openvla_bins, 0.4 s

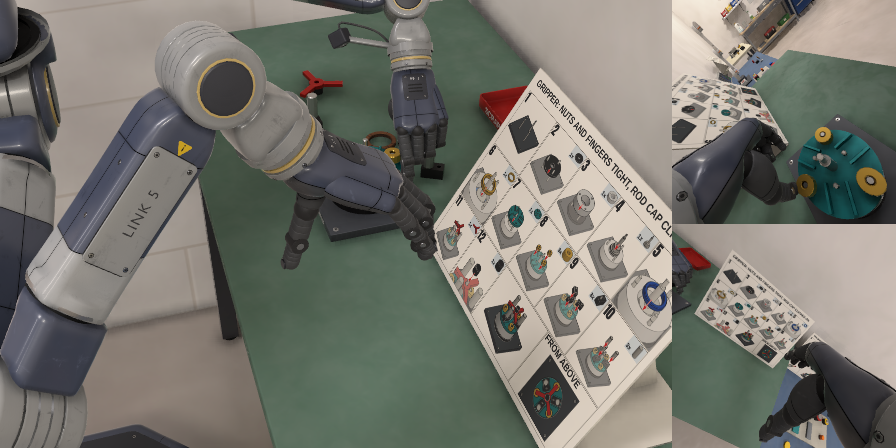R 16 19 821, 2 77 64, 96 -19 20, 96, tips 15 -12 123, 21 106 124, 4 106 125, -13 107 122, -28 104 102. L 104 -90 1328, 3 79 61, -10 -61 79, 33, tips 10 -12 124, 15 -76 125, 6 -44 74, -10 -40 66, -21 -39 60. Base. Camera 865, -2 -77 -64

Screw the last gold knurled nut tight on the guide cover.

128 128 127 128 128 128 255 128 128 128 128 128 128 128 128 128 128 128 128 128 128 128 105 127 129 128 115 116 70 129 129 129 128 128 128 128 128 128 128 128 128 128 128 128 128 128 128
